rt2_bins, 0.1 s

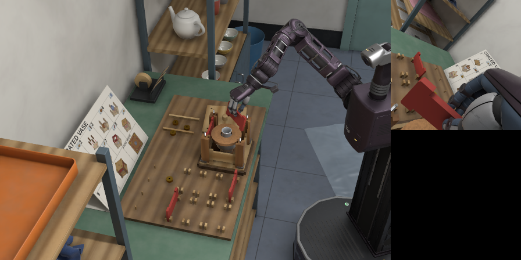R 555 -116 260, 23 4 -97, 94 23 23, 4, tips 12 32 105, 20 48 105, 6 48 105, -8 36 47, -18 35 43. Base. Camera 1024 1245 1468, -16 -73 -67, -97 25 -4

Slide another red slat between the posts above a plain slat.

0 126 116 127 130 125 152 255 128 128 128 128 128 128 128 128 128 128 128 128 128 128 128 128 128 128
